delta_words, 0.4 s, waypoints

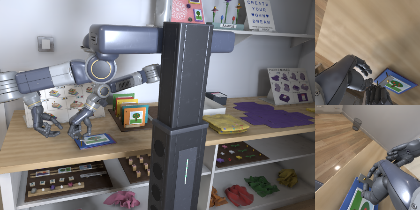R -311 514 1054, 7 100 -7, -85 2 -52, 9, tips 18 30 107, 18 62 108, 6 44 65, -10 42 58, -22 41 53. L -412 483 1066, 89 44 5, 42 -87 27, 11, tips 15 -34 125, 23 -60 125, 6 -60 125, -10 -40 66, -21 -40 59. Base. Camera 556, 2 30 95, 100 -6 0

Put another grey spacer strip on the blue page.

R right 1 down 15 close 9t499502498i501495498m500500500r501499501l500500500 L open 1t500500500i500500500m500500500r500500500l500500499 B500500500
